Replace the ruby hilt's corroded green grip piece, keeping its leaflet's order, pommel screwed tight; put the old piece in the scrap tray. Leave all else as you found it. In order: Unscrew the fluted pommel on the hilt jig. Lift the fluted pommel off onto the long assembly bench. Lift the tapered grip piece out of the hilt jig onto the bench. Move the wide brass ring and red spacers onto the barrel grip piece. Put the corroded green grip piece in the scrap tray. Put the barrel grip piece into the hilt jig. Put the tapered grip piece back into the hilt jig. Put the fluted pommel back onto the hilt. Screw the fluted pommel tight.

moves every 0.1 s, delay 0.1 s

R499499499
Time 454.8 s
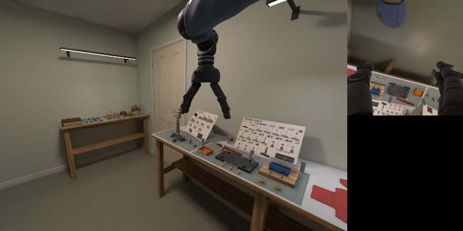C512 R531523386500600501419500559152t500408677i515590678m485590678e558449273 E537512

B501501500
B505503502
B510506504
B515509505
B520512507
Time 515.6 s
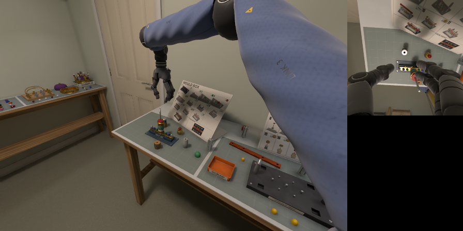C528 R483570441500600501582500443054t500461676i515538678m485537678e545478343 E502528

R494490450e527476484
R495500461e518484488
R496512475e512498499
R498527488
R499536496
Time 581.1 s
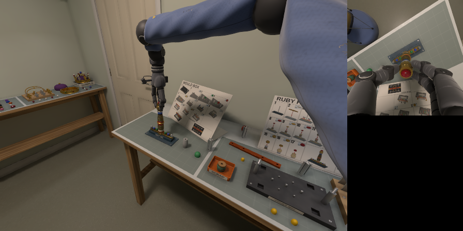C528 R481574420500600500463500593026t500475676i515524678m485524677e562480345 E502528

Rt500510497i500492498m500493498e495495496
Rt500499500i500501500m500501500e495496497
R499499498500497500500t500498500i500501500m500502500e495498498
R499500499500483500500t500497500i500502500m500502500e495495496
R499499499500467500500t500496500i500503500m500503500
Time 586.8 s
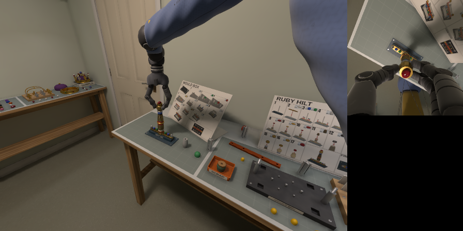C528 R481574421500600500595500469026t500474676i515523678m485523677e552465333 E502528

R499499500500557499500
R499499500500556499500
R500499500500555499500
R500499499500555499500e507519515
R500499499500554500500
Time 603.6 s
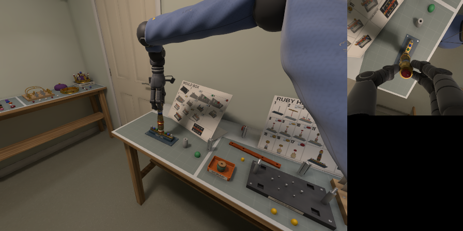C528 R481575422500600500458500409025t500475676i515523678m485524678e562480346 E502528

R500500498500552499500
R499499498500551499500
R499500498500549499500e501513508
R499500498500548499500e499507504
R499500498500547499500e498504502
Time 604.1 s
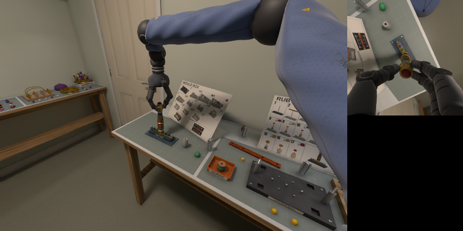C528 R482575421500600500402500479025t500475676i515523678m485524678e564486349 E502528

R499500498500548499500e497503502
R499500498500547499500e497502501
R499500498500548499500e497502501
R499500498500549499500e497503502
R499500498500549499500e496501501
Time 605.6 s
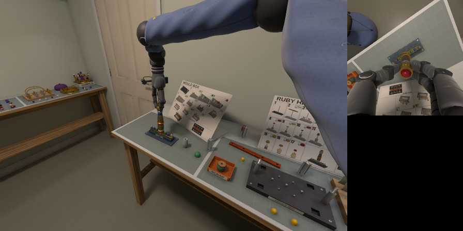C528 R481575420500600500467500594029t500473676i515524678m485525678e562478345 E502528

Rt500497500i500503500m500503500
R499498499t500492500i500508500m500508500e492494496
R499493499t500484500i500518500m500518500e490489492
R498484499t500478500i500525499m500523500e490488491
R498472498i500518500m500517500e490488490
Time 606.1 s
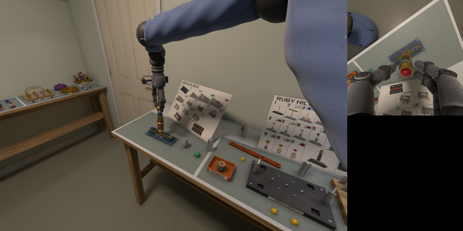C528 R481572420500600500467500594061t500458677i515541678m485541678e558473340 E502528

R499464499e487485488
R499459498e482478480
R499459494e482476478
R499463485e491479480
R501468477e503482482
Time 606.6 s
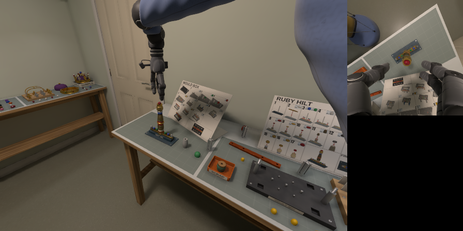C528 R481555419500600500467500594079t500448676i515551678m485550678e553463332 E502528

R502474469e512484484
R502480467e515487486
R501487473e512491490
R500492482e506495494
R499496490
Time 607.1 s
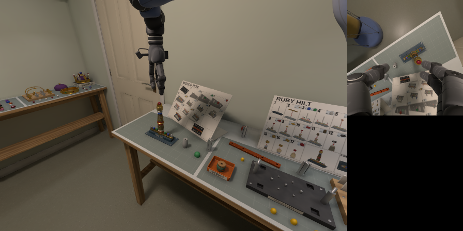C528 R483544404500600501467499594079t500448676i515551678m485550678e560454322 E502528

hold
hold
hold
hold
hold
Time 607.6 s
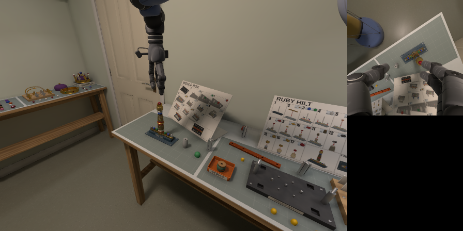C528 R483544403500600500467500594079t500448676i515551678m485550678e561453322 E502528

hold
hold
hold
hold
hold
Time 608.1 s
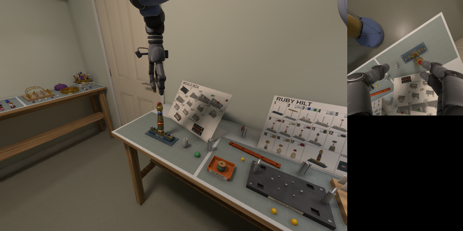C528 R483544403500600500467500594079t500448676i515551678m485550678e561453322 E502528

done
